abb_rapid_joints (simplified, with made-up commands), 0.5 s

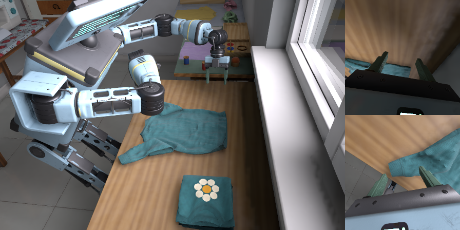R joints 115 -15 -92 103 76 -89 69, 290 169 55, 9 10 -99, 76 -65 0, 85. L joints 123 42 -91 75 -74 79 -70, 621 247 91, 1 -31 -95, 98 -19 7, 75. Torso joints 324. Base. Camera 605 -885 798, -15 76 -63, 99 14 -6
T_ROB_R: MoveAbsJ [115.1,-14.8,-91.6,103.1,75.8,-89.1,68.6], v10, fine, tool0;
T_ROB_R: g_MoveTo 85.3;
T_ROB_L: MoveAbsJ [122.5,42.1,-91.3,74.8,-74.3,78.7,-70.4], v10, fine, tool0;
T_ROB_L: g_MoveTo 75.0;
Set_torso [323.7];
Set_base [0.0,0.0,0.0];

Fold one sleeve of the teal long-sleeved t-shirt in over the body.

T_ROB_R: MoveAbsJ [112.4,-16.4,-91.9,101.1,73.1,-89.2,63.3], v40, fine, tool0;
T_ROB_L: MoveAbsJ [121.8,43.0,-91.1,75.0,-73.0,77.6,-63.0], v20, fine, tool0;
Set_torso [322.2];
Set_base [0.1,0.0,0.0];
